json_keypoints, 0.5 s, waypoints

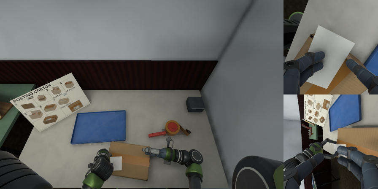R 268 -26 256, 23 89 -40, 7 -43 -90, 26, tips 0 -22 145, 12 21 147, -12 21 147. L 236 202 122, 0 -1 -100, 91 41 -1, 42, tips 0 39 145, 12 -20 146, -12 -21 146. Base. Head 0 55. Camera 102 1 1019, 57 0 -82, 0 -100 0
{"right": {"points": [241.2, -131.8, 304.9, 267.0, -15.7, 277.0, 270.0, -35.3, 235.8], "thumb": [0.0, -22.0, 145.3], "index": [11.5, 20.8, 146.7], "middle": [-11.5, 20.7, 146.6]}, "left": {"points": [236.3, 202.3, 241.6, 264.3, 214.5, 121.4, 207.6, 188.8, 121.8], "thumb": [0.0, 38.8, 145.1], "index": [11.5, -19.6, 146.3], "middle": [-11.5, -21.5, 146.4]}, "base": [0.0, 0.0, 0.000], "head": [0.001, 0.960]}

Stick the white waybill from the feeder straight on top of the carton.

{"right": {"points": [241.4, -131.7, 304.8, 267.1, -15.6, 277.0, 270.2, -35.2, 235.6], "thumb": [0.0, -22.0, 145.2], "index": [11.5, 20.9, 146.6], "middle": [-11.5, 21.4, 146.6]}, "left": {"points": [236.6, 202.1, 255.8, 264.5, 214.1, 135.7, 208.2, 188.7, 136.0], "thumb": [0.0, 38.4, 145.1], "index": [11.5, -19.7, 146.4], "middle": [-11.5, -21.8, 146.5]}, "base": [0.0, -0.1, 0.000], "head": [0.003, 0.960]}
